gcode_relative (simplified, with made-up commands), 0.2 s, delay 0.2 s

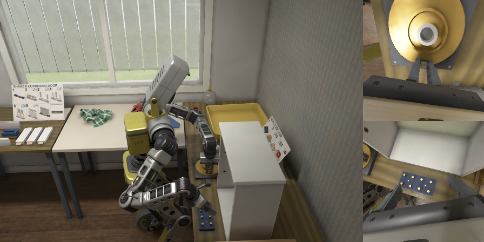R 187 -437 161, 55 15 -82, 26 -97 0, 110. L 315 -113 42, 0 0 -100, 94 -33 0, 17. Base. Camera -136 -1310 1231, 20 81 -55, 97 -24 -1

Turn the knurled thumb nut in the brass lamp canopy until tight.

T2 G91 G1 X0.0 Y0.0 Z0.0 A0.0 B0.0 C-23.0 S9.1
